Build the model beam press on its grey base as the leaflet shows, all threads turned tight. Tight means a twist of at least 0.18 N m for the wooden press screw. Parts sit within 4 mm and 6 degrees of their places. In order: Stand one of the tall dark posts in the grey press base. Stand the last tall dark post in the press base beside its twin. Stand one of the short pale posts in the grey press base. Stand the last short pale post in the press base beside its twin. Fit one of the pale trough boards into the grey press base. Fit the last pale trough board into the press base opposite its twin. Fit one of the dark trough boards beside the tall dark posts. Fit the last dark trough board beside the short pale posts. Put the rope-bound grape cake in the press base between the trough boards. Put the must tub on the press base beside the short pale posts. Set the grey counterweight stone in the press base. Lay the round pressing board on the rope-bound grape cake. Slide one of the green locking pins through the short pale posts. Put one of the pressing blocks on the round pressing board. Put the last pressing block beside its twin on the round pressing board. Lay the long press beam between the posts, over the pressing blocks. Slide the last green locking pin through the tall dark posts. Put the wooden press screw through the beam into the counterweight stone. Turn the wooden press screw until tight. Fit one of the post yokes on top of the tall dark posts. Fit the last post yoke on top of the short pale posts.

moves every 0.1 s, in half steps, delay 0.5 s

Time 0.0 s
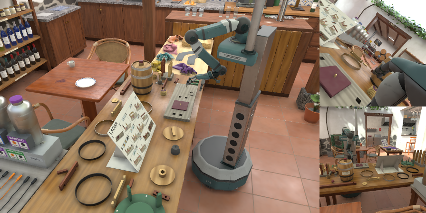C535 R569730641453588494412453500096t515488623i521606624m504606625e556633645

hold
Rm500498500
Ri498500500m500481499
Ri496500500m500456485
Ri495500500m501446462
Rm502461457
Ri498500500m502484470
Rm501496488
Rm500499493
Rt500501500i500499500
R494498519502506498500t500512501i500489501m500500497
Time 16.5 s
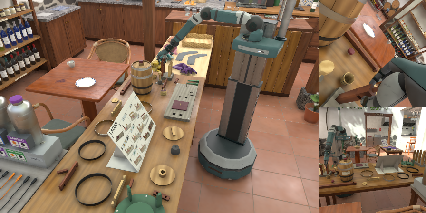C535 R507723738504598517403500525014t515527624i516568625m506544574e588607698

Rt501509497i501491497m500500498
Rt501516495i502485495m500500497
Rt502518494i503484494m500500497
R500490500t502518494i503483494m500500497
R500476500m500500497
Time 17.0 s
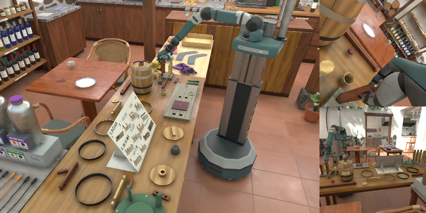C535 R507723738504598517403500525008t515531625i515563626m506544574e588607698

R500458500t501518494m500500497
R500438500m500500497
R502420498
R502404500t502518494m500500497
R500394500
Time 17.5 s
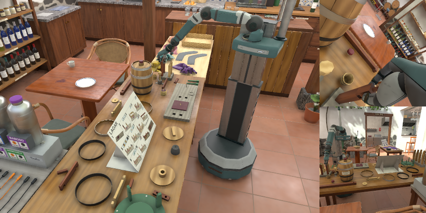C535 R507721738504598517403500525006t515532624i516561625m506544570e588605697

R500392500m500500497
R514398498
R538408496500502498500
R564428493500504500500m500501498
R587458489500506500500
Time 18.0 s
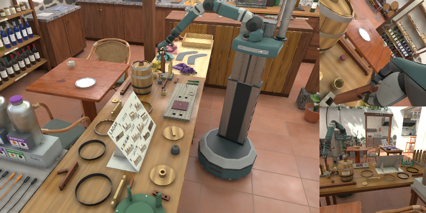C535 R507698738504598517403499525006t515532624i516561625m506544566e592587696

R603484485498508498500
R607498482500508498500
R597520484500506498500
R579546485500504498500
R551562491500504498500
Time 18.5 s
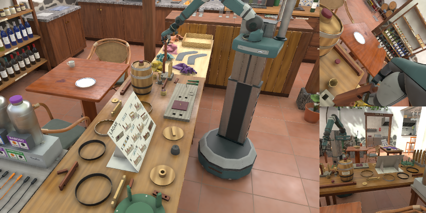C535 R520677736504598517404499527006t515532624i516561625m506545563e603565692

R524566498
R506552499
R500524500
hold
hold
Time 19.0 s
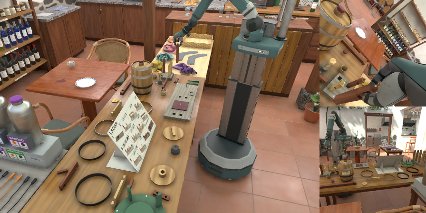C535 R542684732505598516405500532006t515532624i516561625m506545562e609558692

hold
B502500503
B509500512
B518500525
R497500494 B527501539
